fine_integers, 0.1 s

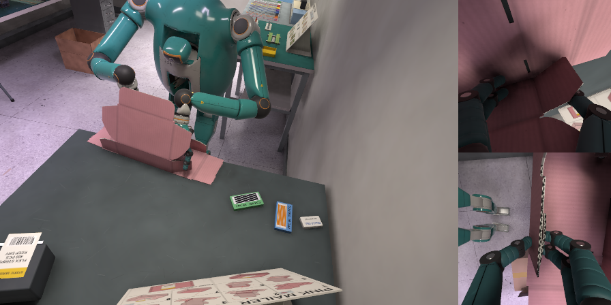R 397 -17 834, 0 25 -97, 99 14 4, 2, tips 0 -11 143, 12 12 143, -12 4 144. L 513 187 839, 55 13 -82, 17 95 26, 89, tips 0 53 146, 12 -54 147, -12 -51 146. Base. Camera 1112 539 1558, -71 -18 -68, -35 93 12
39669,-1737,83440,-19408,-22381,-2892,224,0,-1139,14348,1152,1175,14263,-1152,415,14384,51317,18691,83940,3241,25395,2733,8906,0,5323,14561,1151,-5445,14668,-1152,-5141,14634,0,0,0

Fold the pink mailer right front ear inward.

39995,-1714,83327,-19463,-22401,-2947,0,0,1061,13248,1152,-225,13563,-1151,-1585,13284,50902,18910,83733,3516,25538,3041,6865,0,3823,14561,1151,-4345,14768,-1152,-3941,14734,-5,-2,-2
